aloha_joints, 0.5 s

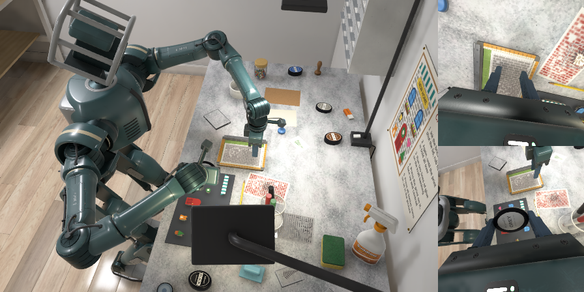R joints 99 69 -83 112 -48 72 -48, 397 -176 212, -1 70 -71, 100 1 0, 69. L joints 106 16 -116 77 -71 76 56, 527 82 55, 0 5 -100, 1 -100 -5, 40. Torso joints 271. Base. Camera 590 -864 1086, -14 67 -73, 98 19 -2
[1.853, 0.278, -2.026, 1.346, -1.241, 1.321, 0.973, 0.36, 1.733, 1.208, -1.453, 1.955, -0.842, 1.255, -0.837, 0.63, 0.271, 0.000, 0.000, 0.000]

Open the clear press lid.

[1.919, -0.024, -2.110, 1.286, -1.219, 1.537, 1.158, 0.36, 1.733, 1.208, -1.453, 1.956, -0.842, 1.255, -0.837, 0.56, 0.270, 0.000, 0.000, 0.000]
